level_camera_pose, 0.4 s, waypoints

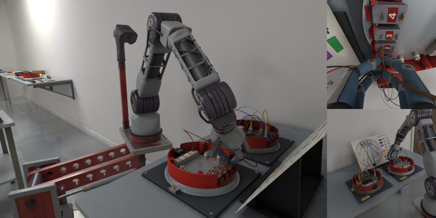R 217 336 626, 36 83 43, -73 -4 68, 0, tips 18 -6 145, 18 8 146, -18 6 146, -18 -8 147. Base. Camera 414, -1 27 96, 100 2 0
R554584406536583543427496568000t500500500i500500500m500500500r500500500 B500500500

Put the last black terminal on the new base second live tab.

R555587407533583545426493567000t500538470i500448450m500449448r500553448
